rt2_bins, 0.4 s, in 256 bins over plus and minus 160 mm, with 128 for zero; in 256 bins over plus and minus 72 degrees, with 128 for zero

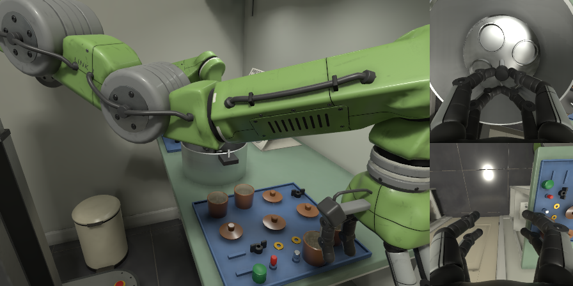R 555 -591 168, 0 0 -100, 0 100 0, 73, tips 18 -45 147, 18 44 146, -18 44 146, -18 -44 146. L 530 8 99, 0 0 -100, 36 -93 0, 17, tips 19 17 146, 18 -16 146, -18 -5 145, -18 5 145. Base. Camera 298 -759 465, 28 87 -41, 95 -31 -1

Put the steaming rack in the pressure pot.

0 128 128 128 128 128 128 107 128 128 128 128 128 128 128 128 128 128 128 128 128 129 125 128 128 128 251 128 128 128 128 128 128 128 128 128 128 128 128 128 128 128
